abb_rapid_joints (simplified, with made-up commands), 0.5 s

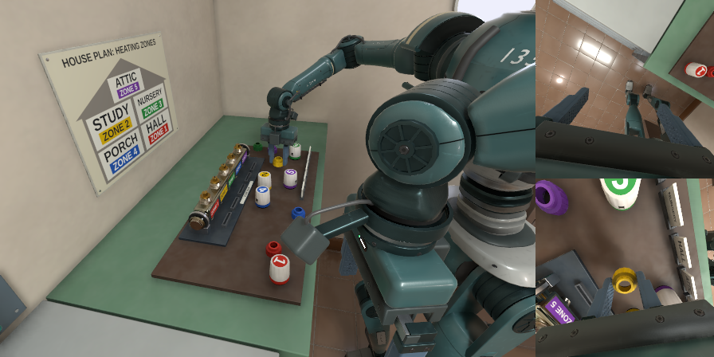R joints 72 74 -95 105 -101 70 -31, 394 -386 59, 0 0 -100, -90 44 0, 37. L joints -32 130 28 123 -67 64 -132, 369 270 236, 0 0 -100, 0 -100 0, 110. Torso joints 491. Base. Camera 488 437 520, -6 -84 -54, -100 7 0
T_ROB_R: MoveAbsJ [72.3,74.1,-95.0,105.0,-101.0,70.3,-30.9], v10, fine, tool0;
T_ROB_R: g_MoveTo 36.6;
T_ROB_L: MoveAbsJ [-32.5,129.7,27.7,123.4,-66.8,63.8,-131.6], v10, fine, tool0;
T_ROB_L: g_MoveTo 110.0;
Set_torso [490.7];
Set_base [0.0,0.0,0.0];

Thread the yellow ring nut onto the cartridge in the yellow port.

T_ROB_R: MoveAbsJ [78.0,59.4,-91.3,96.6,-97.7,79.4,-72.5], v300, fine, tool0;
T_ROB_R: g_MoveTo 0.0;
Set_base [0.0,-0.1,0.0];
